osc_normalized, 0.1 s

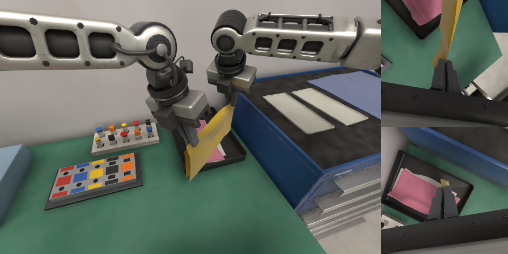R 495 -295 195, 21 -31 -93, -82 -57 1, 2. L 381 -128 194, -7 -29 -96, -80 -56 22, 2. Base. Head -20 40. Camera 120 -29 467, 72 -26 -64, -34 -94 0

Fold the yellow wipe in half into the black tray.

[0.058, 0.000, -0.001, -0.002, -0.004, 0.067, 0.90, 0.020, -0.033, 0.000, -0.018, 0.015, 0.068, 0.91, 0.000, 0.000, 0.000, 0.000, 0.000]
